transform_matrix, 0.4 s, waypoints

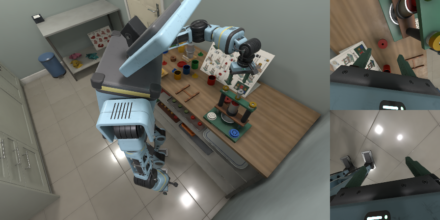R 118 -300 393, 0 0 -100, -2 -100 0, 110. L 561 118 1074, 0 0 -100, -100 -7 0, 74. Base. Camera 222 -552 1716, -8 60 -80, 100 3 -8
right matrix: 1.000 -0.016 0.003 0.118 -0.016 -1.000 0.002 -0.300 0.003 -0.002 -1.000 0.393; gripper: 0.110
left matrix: 0.067 -0.998 0.002 0.561 -0.998 -0.067 -0.001 0.118 0.001 -0.002 -1.000 1.074; gripper: 0.074
base: 0.000 0.000 0.000

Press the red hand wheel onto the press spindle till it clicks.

left matrix: 0.772 -0.636 -0.002 0.564 -0.636 -0.772 0.003 0.149 -0.003 -0.001 -1.000 0.999
